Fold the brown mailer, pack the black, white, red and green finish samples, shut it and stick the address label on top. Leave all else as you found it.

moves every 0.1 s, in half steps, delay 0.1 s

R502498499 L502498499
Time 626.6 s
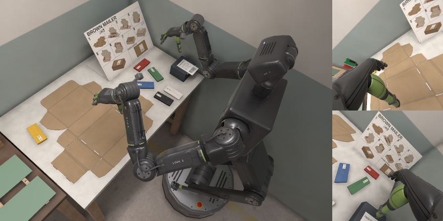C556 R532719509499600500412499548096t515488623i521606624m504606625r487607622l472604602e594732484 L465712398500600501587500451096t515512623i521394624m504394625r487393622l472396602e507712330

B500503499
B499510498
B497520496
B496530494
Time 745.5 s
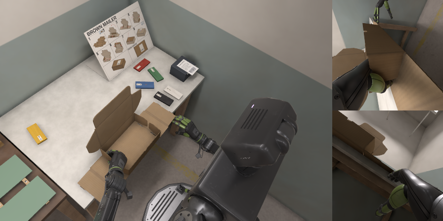C556 R547785418418537543467407517096t515490624i521603625m504604626r487604622l472602603e620743346 L468763355441572538443497418000t516460624i522449624m504448626r488448621l473449609e471704246

R499426503496480493500
R496420501494476487500
R491422497494476481500
R486428494493474477500m500500499
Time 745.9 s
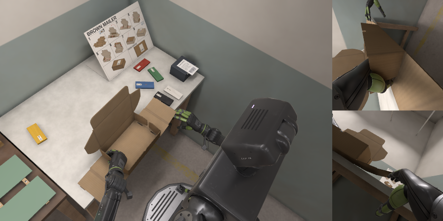C556 R547770418416545530457411515096t515490624i521603625m504603626r487604622l472602603e631739346 L468763355441571538443497418000t517460624i523449624m504449626r488449621l473450609e471704246

R483432493494472475500
R479438492494474475500m500501499e580450600
R480448490495478478500
R487470492498486488500
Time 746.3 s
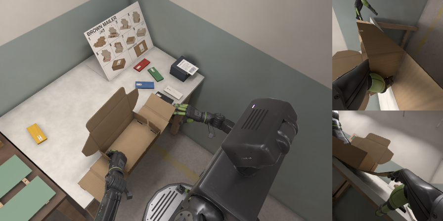C556 R544758416421560513441420510096t515490624i521603625m504603625r487604622l472602603e649730361 L468763355441571538443497418000t518461624i523449624m504449625r488450620l473450608e472704246

Rm500501500
hold
hold
hold
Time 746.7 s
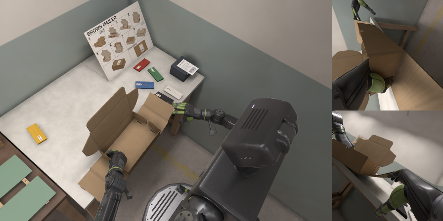C556 R543754414424564508436423507096t515490624i521603625m504603625r487604622l472602603e654726369 L468763355441571538444497418000t518461624i524449624m504449625r488451620l473450608e472704245

hold
R494500502m501501501
hold
hold
hold
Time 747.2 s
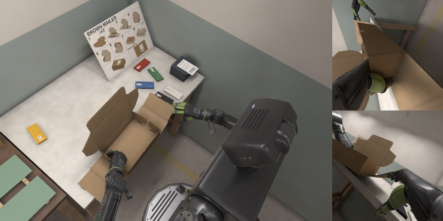C556 R542754415423564508437423507096t515490624i521603625m504604626r487604622l472602603e653726369 L468763355441571538444497418000t518461624i524449624m504449625r488451620l473450608e472704245

R491486497500494494500t500510500i500491500m500493499r500492500l500494503
R486474494500486487500t500513500i500487500m500490499r500489500l500491504
R486468494500484487500t500512500i500489500m500489500r500489500l500491504
R484468495500484487500t500511500i500490500m500488500r500489500l500493503
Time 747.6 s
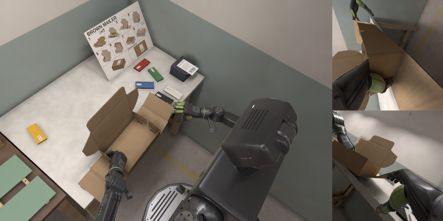C556 R541752414426567504433426504081t515499624i521594626m504597625r487597622l472597606e655723376 L468763355441571538443497418000t518461624i524449624m504449625r488451620l473450608e472704246

R474458491501480483500t500506500i500495500m500489500r500490500l500492502
R467450488502476479500t500505500i500496500m500495500r500496500e491398643
R459452484503474476500i500499500m499500500r500497500e469388646
R459458484503472478500t500509500i500496500m500499500e448400621
